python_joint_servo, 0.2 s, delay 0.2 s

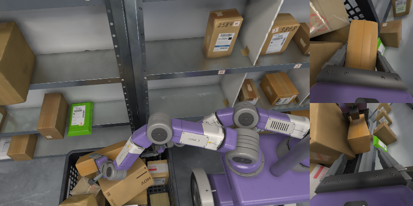R joints -62 101 24 53 10 -14 81, 188 574 630, 11 88 -46, 65 28 71, 94. L joints 69 55 -35 77 -61 -46 -57, 138 808 579, 48 58 -66, 67 24 70, 81. Torso joints 5. Camera -290 530 1666, 58 -4 -81, -9 -100 -1
right.servo_j([-1.082, 1.770, 0.416, 0.927, 0.178, -0.252, 1.418])
right.gripper.move(0.094)
left.servo_j([1.210, 0.966, -0.615, 1.353, -1.063, -0.810, -0.997])
left.gripper.move(0.081)
torso.move(0.005)

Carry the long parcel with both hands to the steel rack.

right.servo_j([-1.081, 1.770, 0.416, 0.928, 0.177, -0.252, 1.418])
left.servo_j([1.141, 0.885, -0.622, 1.557, -0.933, -0.826, -1.163])
left.gripper.move(0.075)
